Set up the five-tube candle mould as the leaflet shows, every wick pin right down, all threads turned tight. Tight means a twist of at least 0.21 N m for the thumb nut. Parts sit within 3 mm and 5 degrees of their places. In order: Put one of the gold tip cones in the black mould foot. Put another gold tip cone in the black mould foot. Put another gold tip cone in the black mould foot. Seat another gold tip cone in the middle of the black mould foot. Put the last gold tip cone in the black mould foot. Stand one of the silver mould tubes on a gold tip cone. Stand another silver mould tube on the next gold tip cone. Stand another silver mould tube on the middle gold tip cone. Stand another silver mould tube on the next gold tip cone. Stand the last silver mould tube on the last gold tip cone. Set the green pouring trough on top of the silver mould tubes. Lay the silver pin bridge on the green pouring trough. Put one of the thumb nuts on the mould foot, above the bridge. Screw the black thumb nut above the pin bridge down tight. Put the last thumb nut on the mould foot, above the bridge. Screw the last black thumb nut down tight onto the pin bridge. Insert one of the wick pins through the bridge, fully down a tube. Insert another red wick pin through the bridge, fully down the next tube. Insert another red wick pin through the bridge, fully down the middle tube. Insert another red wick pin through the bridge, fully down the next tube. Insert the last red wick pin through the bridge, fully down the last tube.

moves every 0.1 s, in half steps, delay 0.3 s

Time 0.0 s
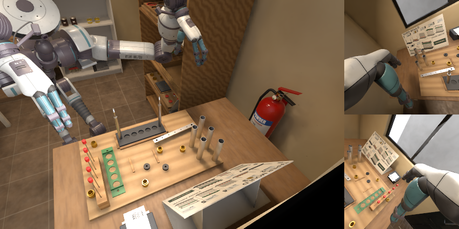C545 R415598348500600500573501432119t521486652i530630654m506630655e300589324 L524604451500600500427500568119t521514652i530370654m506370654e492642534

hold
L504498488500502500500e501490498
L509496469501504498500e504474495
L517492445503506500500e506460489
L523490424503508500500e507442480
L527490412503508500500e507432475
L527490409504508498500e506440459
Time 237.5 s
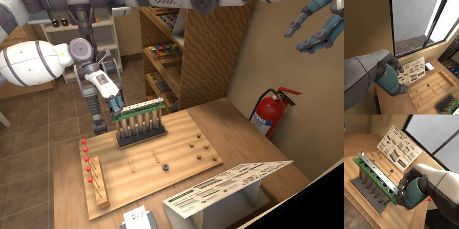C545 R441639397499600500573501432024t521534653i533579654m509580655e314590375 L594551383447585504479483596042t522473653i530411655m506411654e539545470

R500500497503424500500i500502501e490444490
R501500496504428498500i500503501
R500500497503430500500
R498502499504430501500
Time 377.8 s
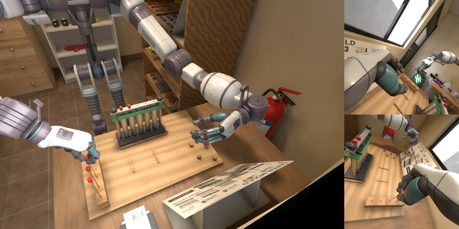C545 R429644338501600501600499502003t522545653i534566654m509571655e303557373 L530631364408535515521513597042t522473653i530411655m506411654e513621464

R500462500
R500448500
R500444500
R500444500e495470504
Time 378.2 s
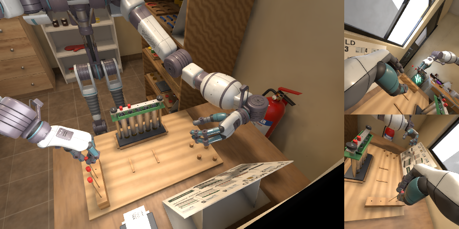C545 R429643338500600501600500502003t522545653i534566655m509571655e303556373 L530632364408535515521513597042t522473653i530411655m506411654e513622464

R502448501
R507454508500504500500
R511462519500506500500
R522454537500508500500
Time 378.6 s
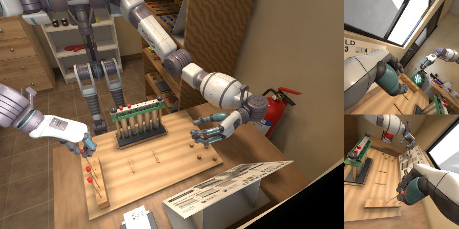C545 R429631338501600501600499502003t522545653i534566655m509571655e301551374 L529631364408535515521513597042t522473653i530411655m506411654e513621464

R533442553500510500500e510450503
R541434564500510500500e518440503
R543432568500508500500t500505499i499498499e520440503
R542432570502508501500t501506498m500496498
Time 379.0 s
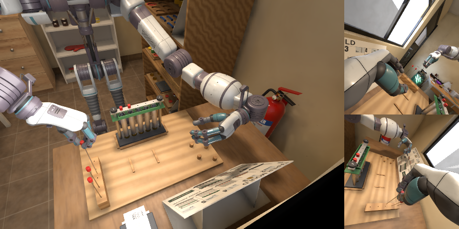C545 R432622342501600501600499498003t522545653i534566655m509571655e301546374 L529632364408535515521513597042t522473653i530411655m506411654e513621464

R543432568502510501500i499497499
R543430568500510500500
R540434569500510500500e531440509
R537444564500510500500m500496499e531444509
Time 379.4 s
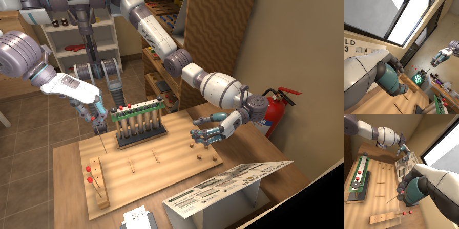C545 R440608357500600501600500492003t522545653i534566654m509571654e305533375 L530632364408535515521513597042t522473653i530411655m506411654e513621464

R535454560500510500500e531450509
R535468570500512500500e537454508
R538476582500512500500e543450510
R539482593500512500500e550450511
